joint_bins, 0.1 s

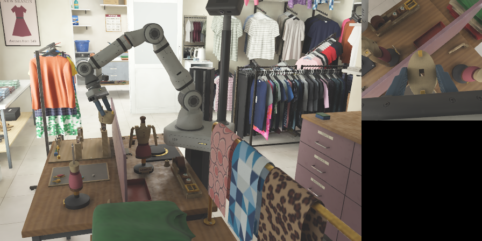R joints 51 26 98 19 80 30, 406 -309 374, 3 49 -87, 100 2 4, 51. Torso joints 607. Base. Camera 1666 557 786, -89 -34 -29, -36 93 2

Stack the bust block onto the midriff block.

125 133 124 145 117 154 95 128 128 128 128
